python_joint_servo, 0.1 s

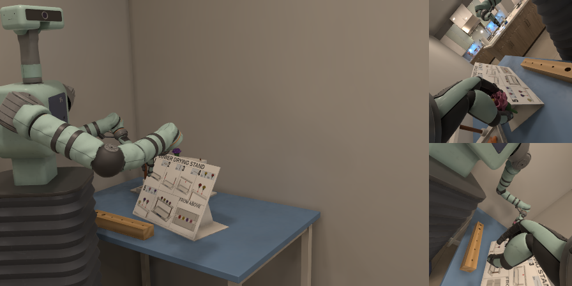R joints 58 30 -57 90 137 -86 -40, 350 26 305, -18 20 -96, -52 81 26, 15, tips 13 20 104, 13 59 105, 6 36 62. L joints -26 36 41 106 122 -107 -34, 216 488 230, 10 -8 -99, -69 71 -12, 20, tips 13 -21 104, 20 -54 105, 6 -53 105. Torso joints 432. Base. Camera 551 -1570 746, 3 98 -21, 100 -3 -2
right.servo_j([1.004, 0.529, -0.996, 1.566, 2.384, -1.496, -0.696])
right.gripper.move(0.015)
right.move_thumb(0.013, 0.020, 0.104)
right.move_index(0.013, 0.059, 0.105)
right.move_middle(0.006, 0.036, 0.062)
left.servo_j([-0.450, 0.635, 0.715, 1.853, 2.125, -1.875, -0.601])
left.gripper.move(0.020)
left.move_thumb(0.013, -0.021, 0.104)
left.move_index(0.020, -0.054, 0.105)
left.move_middle(0.006, -0.053, 0.105)
torso.move(0.432)
base.move(0.000, 0.000, 0.000)

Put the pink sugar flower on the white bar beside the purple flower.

right.servo_j([1.004, 0.529, -0.996, 1.566, 2.386, -1.497, -0.696])
right.move_thumb(0.013, 0.020, 0.105)
right.move_middle(0.006, 0.037, 0.062)
left.servo_j([-0.425, 0.673, 0.780, 1.759, 2.103, -1.845, -0.566])
left.gripper.move(0.005)
left.move_thumb(0.013, -0.025, 0.104)
left.move_index(0.020, -0.052, 0.105)
left.move_middle(0.005, -0.052, 0.105)
